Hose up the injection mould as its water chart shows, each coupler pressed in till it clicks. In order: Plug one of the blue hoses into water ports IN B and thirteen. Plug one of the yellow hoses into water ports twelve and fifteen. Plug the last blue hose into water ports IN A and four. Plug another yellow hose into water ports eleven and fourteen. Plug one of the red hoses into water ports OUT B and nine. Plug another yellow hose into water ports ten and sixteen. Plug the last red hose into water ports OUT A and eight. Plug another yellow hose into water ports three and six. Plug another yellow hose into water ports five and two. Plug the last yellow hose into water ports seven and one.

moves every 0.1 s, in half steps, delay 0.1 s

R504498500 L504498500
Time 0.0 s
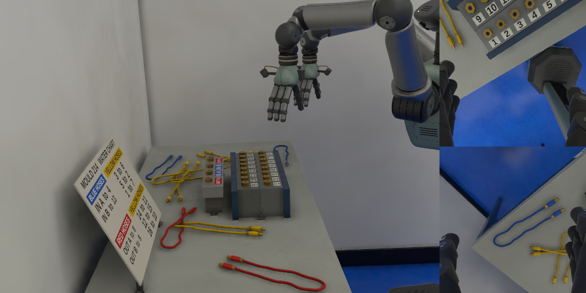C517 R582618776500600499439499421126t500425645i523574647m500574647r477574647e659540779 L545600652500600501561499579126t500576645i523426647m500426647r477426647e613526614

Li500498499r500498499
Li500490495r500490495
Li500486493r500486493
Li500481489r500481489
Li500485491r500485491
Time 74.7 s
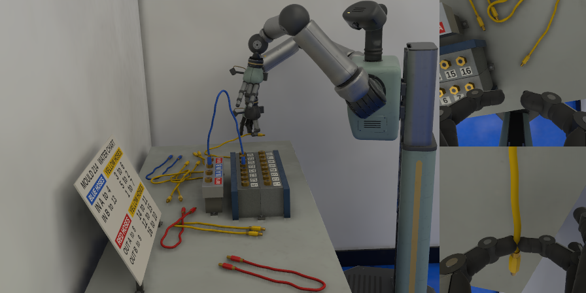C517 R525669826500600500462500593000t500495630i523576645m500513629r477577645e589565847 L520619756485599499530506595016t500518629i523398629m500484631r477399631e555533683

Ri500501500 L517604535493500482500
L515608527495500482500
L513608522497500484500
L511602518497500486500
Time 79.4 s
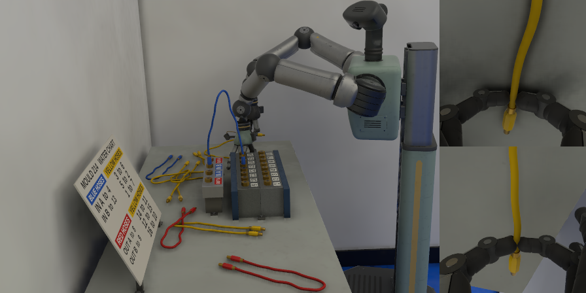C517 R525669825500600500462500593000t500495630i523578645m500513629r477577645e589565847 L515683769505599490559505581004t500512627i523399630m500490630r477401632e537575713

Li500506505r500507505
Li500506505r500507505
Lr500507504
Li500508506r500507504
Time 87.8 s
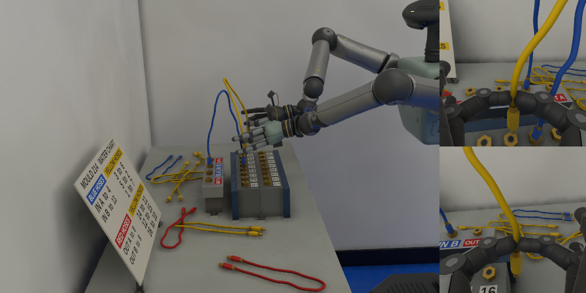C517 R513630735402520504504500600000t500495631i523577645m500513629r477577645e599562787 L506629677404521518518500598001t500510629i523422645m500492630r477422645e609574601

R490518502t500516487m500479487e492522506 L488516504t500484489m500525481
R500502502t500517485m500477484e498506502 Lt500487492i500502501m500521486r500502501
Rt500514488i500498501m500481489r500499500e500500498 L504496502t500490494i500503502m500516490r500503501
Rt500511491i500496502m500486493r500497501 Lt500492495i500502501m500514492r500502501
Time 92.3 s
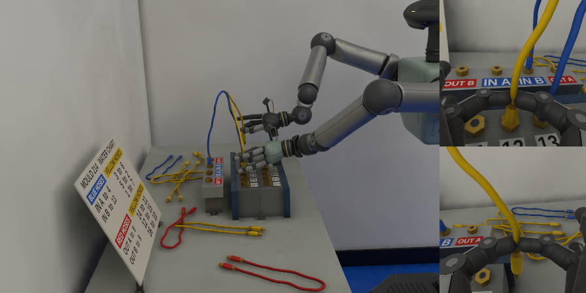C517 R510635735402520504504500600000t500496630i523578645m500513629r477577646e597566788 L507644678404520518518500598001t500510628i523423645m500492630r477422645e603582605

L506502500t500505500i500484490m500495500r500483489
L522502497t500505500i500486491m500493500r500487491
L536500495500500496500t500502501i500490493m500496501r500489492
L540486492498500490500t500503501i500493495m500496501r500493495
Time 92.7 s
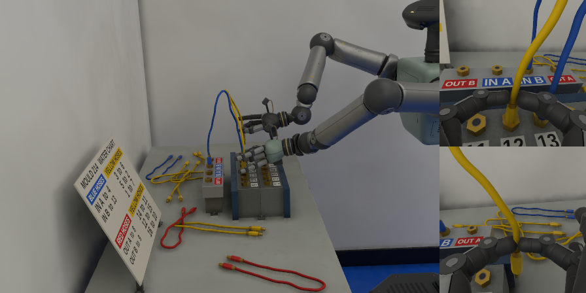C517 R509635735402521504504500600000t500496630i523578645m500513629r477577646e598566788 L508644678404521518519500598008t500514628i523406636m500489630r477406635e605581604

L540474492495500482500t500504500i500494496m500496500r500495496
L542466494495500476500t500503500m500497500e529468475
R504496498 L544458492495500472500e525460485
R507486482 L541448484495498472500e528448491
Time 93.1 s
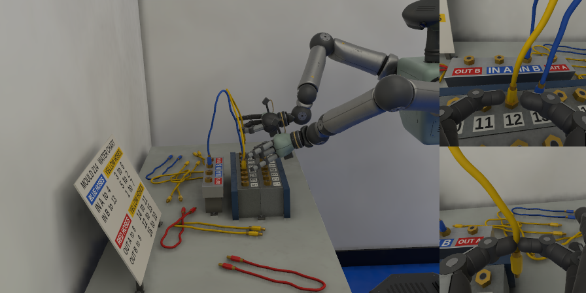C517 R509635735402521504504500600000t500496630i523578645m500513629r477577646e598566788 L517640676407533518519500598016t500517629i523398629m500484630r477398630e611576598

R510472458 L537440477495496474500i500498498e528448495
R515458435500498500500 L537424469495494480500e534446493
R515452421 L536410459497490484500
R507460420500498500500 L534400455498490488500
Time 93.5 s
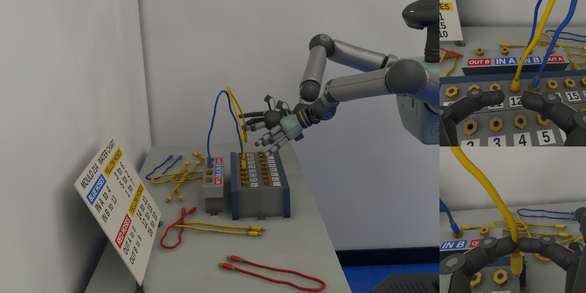C517 R511630727402521503503499600000t500496630i523578645m500513629r477577646e596567785 L525628671414549515517500599017t500518629i523399631m500484631r477398629e618566595

R495482428498498500500 L530400453498488492500
R476512455 L528398453498488494500
R463538483 L528402457498490494500e546462492
R464542501t500511492m500486493r500500499 L526408461500490494500
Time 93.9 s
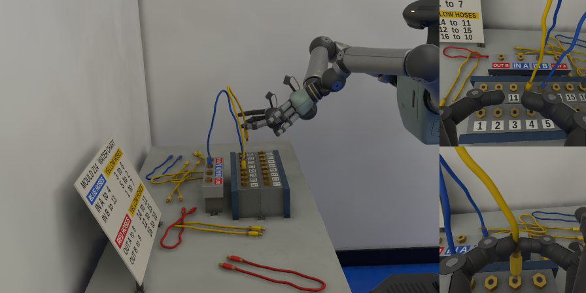C517 R510626712402521502502500600000t500496630i523578645m500513629r477577646e594569773 L532607660416554508509499600017t500518629i523399631m500484631r477398629e629557591

R474534505t500513490m500483491 L523420467500490496500
R488518504t500514489m500481489 L519438475498494496500
Rm500482490 L513456481498496498500
Rt500510492i500498501m500487494r500499501 L508476492
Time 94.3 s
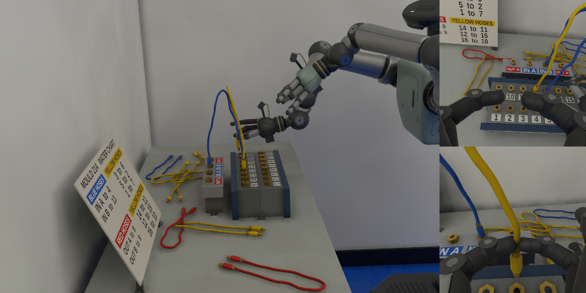C517 R503634712402521502502500600000t500496630i523578645m500513629r477577645e593573771 L537590653418557502503500600017t500518629i523399631m500484631r477398629e637551590

Ri500499501m500488494 L504490500500498500500
Rr500500501
hold
Ri500500499r500501500
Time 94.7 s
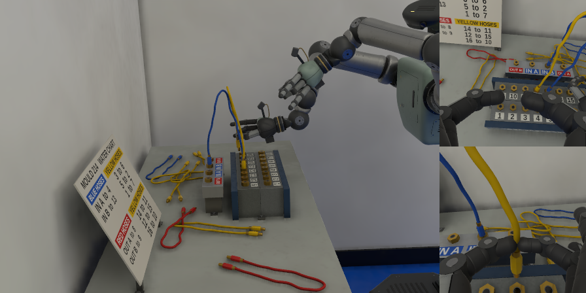C517 R503634711402521501502500600000t500496630i523577646m500513629r477577646e593573771 L538587651418557501501500600017t500518629i523399631m500484631r477398629e638550590

Ri500501499
L504498502
R504498502r500500499
hold
hold
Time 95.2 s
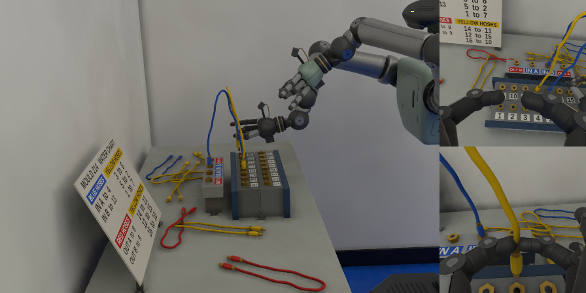C517 R503634711402521501502500600000t500496630i523577645m500513629r477577646e593572771 L538587651418557501501500600017t500518629i523399631m500484631r477398629e638550590

hold
R514504501
R524510501
R520514499
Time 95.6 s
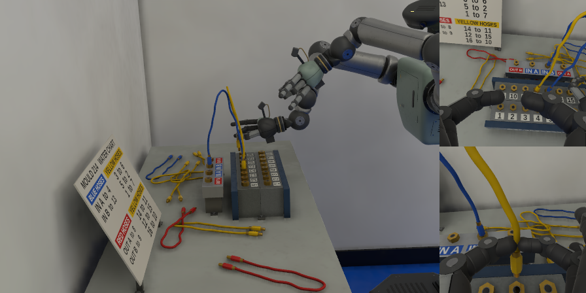C517 R504634711402521502502500600000t500496630i523577645m500513629r477577645e593573771 L538587651418557501501500600017t500518629i523399631m500484631r477398629e638550590

R512514502
R504514502
R498512502
R496510500
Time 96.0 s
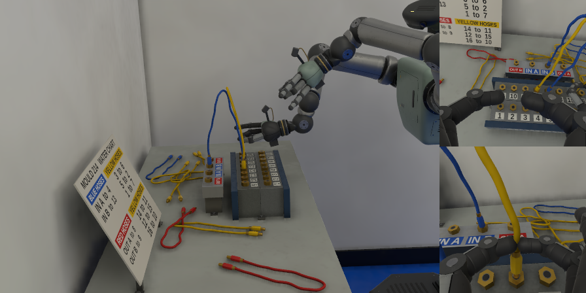C517 R507638711402521502502500600000t500496630i523577645m500513629r477577645e592575771 L538587651418557501501500600017t500518629i523399631m500484631r477398629e638550590

R498510500
R500510500
R502512500
R506512498t500511492m500486493
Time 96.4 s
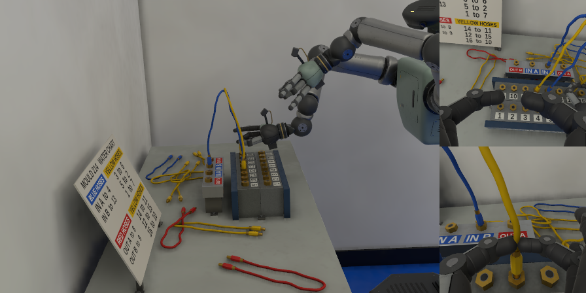C517 R506640711402521502502500600000t500496630i523577645m500513629r477577645e592576770 L538587651418557501501500600017t500518629i523399631m500484631r477398629e638550590

R510512498t500512490m500483491
R510512498t500514489m500481489
Rt500516487m500479487
Rt500517485m500476484
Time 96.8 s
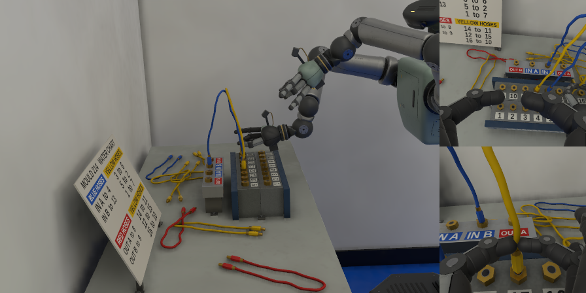C517 R507641710402520502502500600000t500496630i523577645m500513629r477577645e592578769 L538587651418557501501500600017t500518629i523399631m500484631r477398629e638550590

Rt500518483m500474482
Rt500518484
R506512504
R510518504
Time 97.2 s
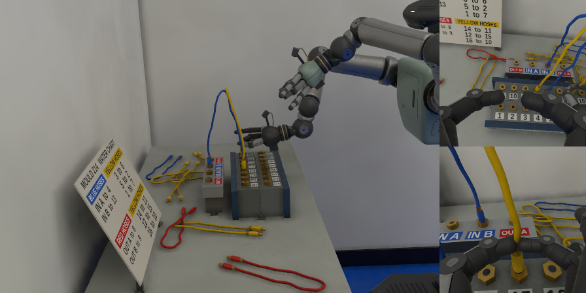C517 R507642710402520502502500600000t500496630i523577645m500513629r477577645e592578769 L538587651418557501501500600017t500518629i523399631m500484631r477398629e638550590

R508522504
R506528504
R504532504
R502536502
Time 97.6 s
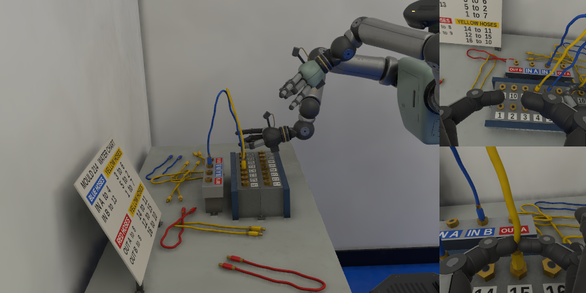C517 R508643710402520502502500600000t500496630i523577645m500512629r477577645e591579769 L538587651418557501501500600017t500518629i523399631m500484631r477398629e638550590

R502530502
R504530502502498496500
hold
hold
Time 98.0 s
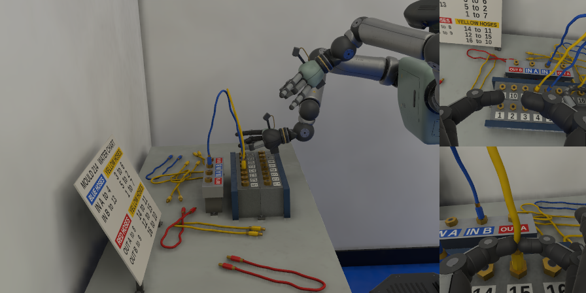C517 R507644710402519502502500600000t500496630i523577645m500513628r477578645e591579768 L538587651418557501501500600017t500518629i523399631m500484631r477398629e637550590

R504514504t500517486m500475484
R504500504t500511489i500507497m500480489r500507497
R504500502t500498496i500514492m500492497r500516491
R508502502t500489499i500520487m500501502r500519488 L504494506500500498500
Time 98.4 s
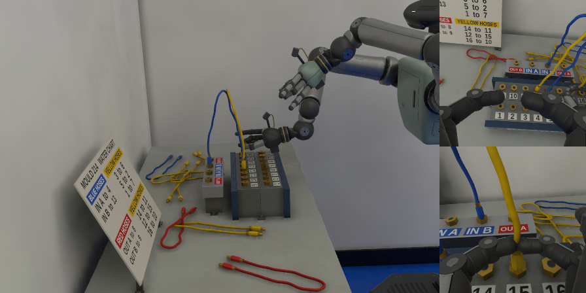C517 R507643711402521501501499600000t500496630i523579644m500512628r477579644e592578769 L538587651418557501501500600017t500518629i523399631m500484631r477398629e637551590

R524502501t500489499m500503502r500516489 L505484518500500488500
R540498500500500496500t500493499i500510493m500501502r500511492 L503474532499500480500
R544484500498500488500t500494500i500505496m500503501r500507495 L504472538499500478500e482456553
R544470502497500478500i500504497m500503500 L503476534497500480500e490456550
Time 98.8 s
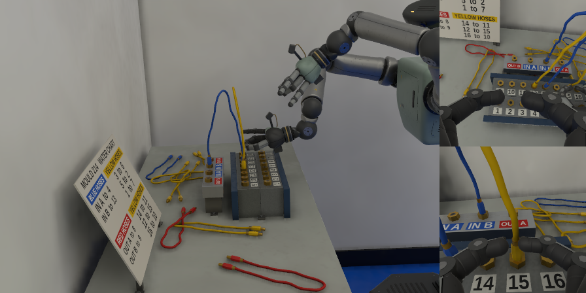C517 R512644710403522501501499600011t500485629i523598632m500514630r477599632e591579771 L538585654423564501501499600017t500518629i523399631m500484631r477398629e636546594

R544460502497502470500 L505486520500500488500e495474532
R544454504493504468500e513460520 L504494506500500496500
R539456512481510473500e519446523
R527458525467518479500e523440525
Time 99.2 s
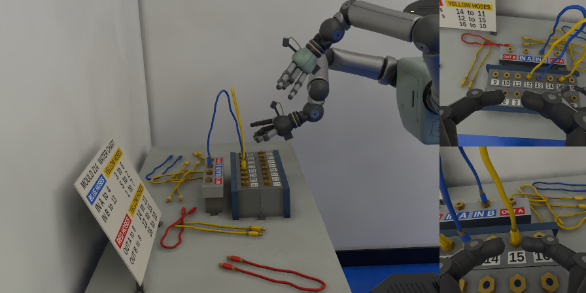C517 R521637711409541501502502600016t500482629i523602629m500516630r477603629e593574776 L538582659430571501501500600017t500518629i523399631m500484631r477398629e635540601

R515466537455526486500e527442527
R508472544450530492500e525454533
R504472546446534496500
R502472546446534498500
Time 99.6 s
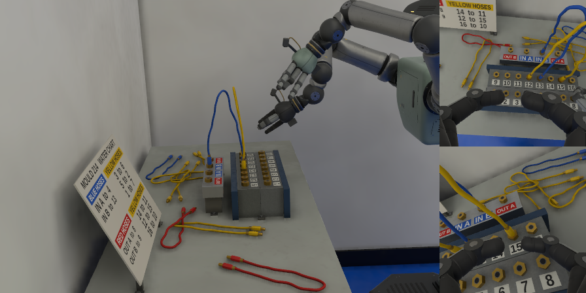C517 R525629718414552501520531593017t500482629i523602629m500516630r477603629e598562782 L538582659430571501501500600017t500518629i523399631m500484631r477398629e635540601

R502474546446534498500e514496547
R502476546448534498500e519484537
R502472544448534498500e520490541
R504472544448534498500
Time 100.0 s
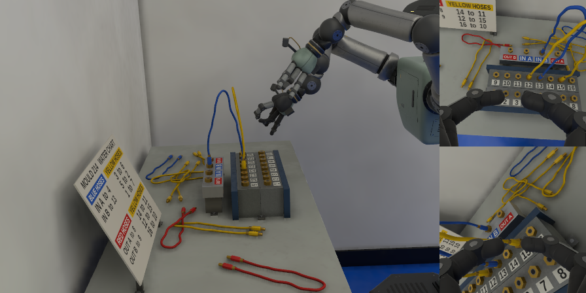C517 R525624728416554502542564564017t500482629i523602629m500516630r477603629e602559793 L538582659430571501501500600017t500518629i523399631m500484631r477398629e635540601

R502472546448536498500
R502474546448536498500e519496537
R502474544450536500500e523486533
R504472544450538500500e521494535
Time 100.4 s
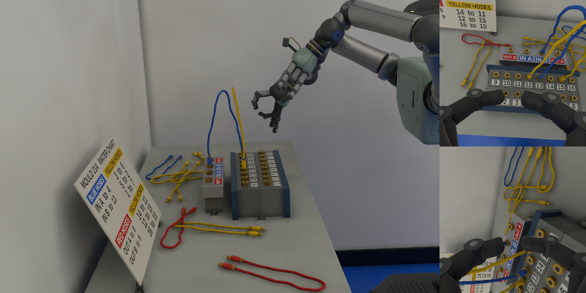C517 R525618737418557502556580522017t500482629i523602629m500516630r477603629e606559803 L538582659430571501501500600017t500518629i523399631m500484631r477398629e635540601

R504474544450538498500e517506537
R502474544448536498500e517510537
R502474546450538500500e519506535
R502472546450538500500e525490529
